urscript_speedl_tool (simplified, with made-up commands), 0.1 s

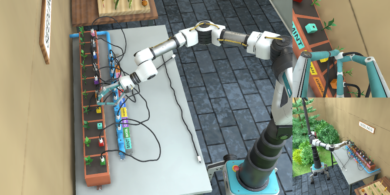R -239 1310 1017, -85 41 -32, -50 -50 70, 12, tips 0 -12 198, -10 7 193, -14 3 198. Base. Camera 2294, 0 78 62, 100 0 0

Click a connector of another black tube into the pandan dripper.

speedl(in_tool([0.003, -0.001, 0.005, 0.00, 0.00, 0.00]), a=5)
rq_move(186)
set_thumb([0.000, 0.000, 0.000])
set_index([0.000, 0.000, 0.000])
set_middle([0.000, 0.000, 0.000])
set_base([0.000, 0.000, 0.00])
